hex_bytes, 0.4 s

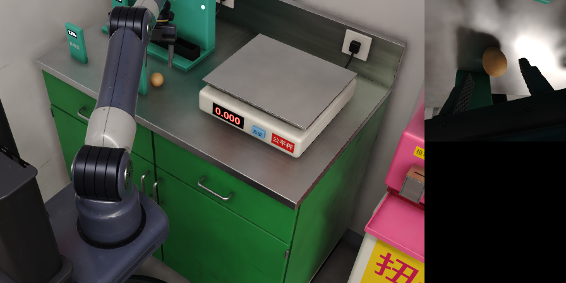R -153 984 1343, -3 91 -40, 100 0 -7, 67. Camera 1049, 1 70 71, 100 -2 0

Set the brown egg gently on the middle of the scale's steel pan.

7F77F587B8107F57F862E
